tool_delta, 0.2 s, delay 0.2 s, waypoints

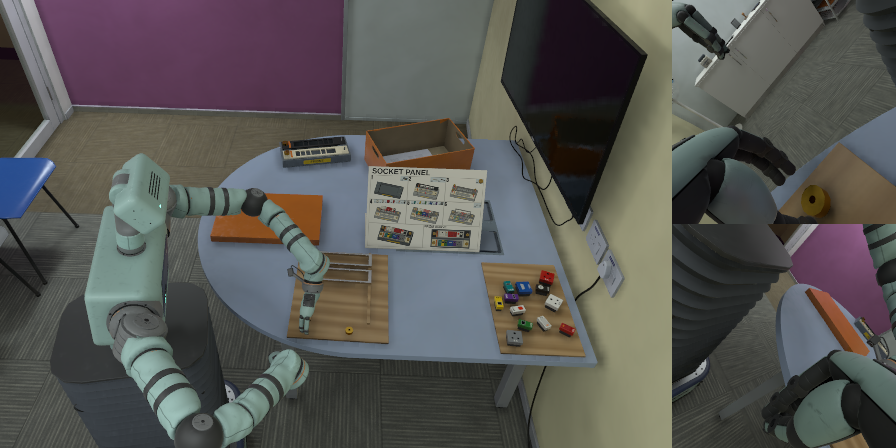R -136 1288 776, 0 100 1, -33 -1 94, 0, tips 13 35 104, 20 41 105, 5 41 105. L -70 1375 1013, 0 100 0, 12 0 99, 39, tips 12 -14 104, 20 -65 105, 5 -65 105. Base. Camera 1419, 1 68 73, 100 -2 0

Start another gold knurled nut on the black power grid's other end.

R500500500500500500500t500503499i499498499m501499499 L504502521500500500490t500495500i500505500m500505500 B500500500
